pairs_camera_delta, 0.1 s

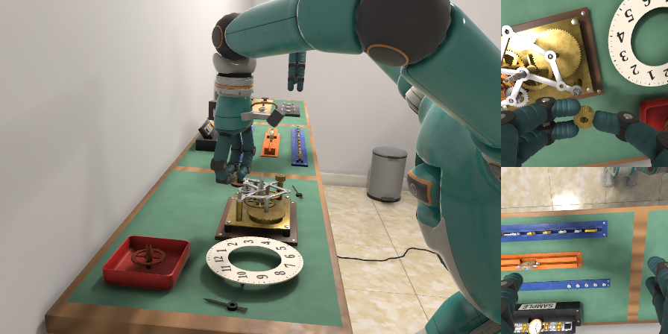R 117 -223 1224, -5 95 29, -8 29 -95, 126, tips 0 -75 146, 12 74 147, -12 74 147. L -32 23 791, -4 95 30, -34 27 -90, 11, tips 0 16 129, 12 -12 131, -12 -12 131. Base. Camera 355, 5 -95 -30

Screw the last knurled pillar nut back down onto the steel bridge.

R: position x=+0 y=+0 z=+0 | L: position x=+12 y=+5 z=+4 rotation rx=+0.7 ry=-13.3 rz=-4.5 grip=-11 thumb thumb_x=+0 thumb_y=-4 thumb_z=-2 index index_x=+0 index_y=+4 index_z=-2 middle middle_x=+0 middle_y=+4 middle_z=-3 | base forward=+0 left=+0 turn_left=+0.0
